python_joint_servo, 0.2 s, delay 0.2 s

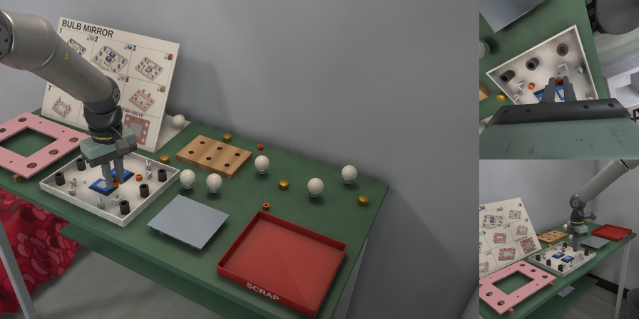R joints 1 32 14 103 -10 46 -52, 547 87 59, 0 0 -100, -94 34 0, 15. Torso joints 414. Base. Camera -29 -535 702, 72 37 -58, 48 -88 3
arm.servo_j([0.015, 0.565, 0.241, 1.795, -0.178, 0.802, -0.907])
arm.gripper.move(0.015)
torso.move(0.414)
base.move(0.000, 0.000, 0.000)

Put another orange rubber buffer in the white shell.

arm.servo_j([0.004, 0.617, 0.228, 1.809, -0.195, 0.738, -0.893])
arm.gripper.move(0.007)
